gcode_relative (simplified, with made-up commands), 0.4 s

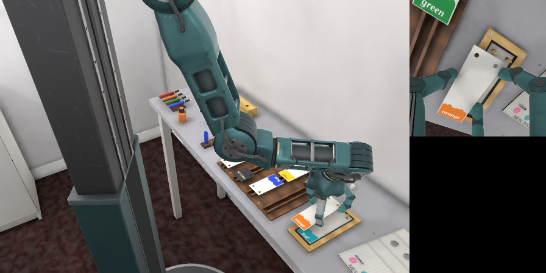R 430 25 41, 10 2 -99, 51 -86 3, 70, tips 0 -43 153, 38 22 152, -38 22 153. Base. Camera 151 -603 752, -5 81 -58, 100 2 -5

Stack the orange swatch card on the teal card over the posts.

G91 G1 X8.4 Y-10.4 Z-7.9 A-0.7 B4.4 C-0.6 S68.1
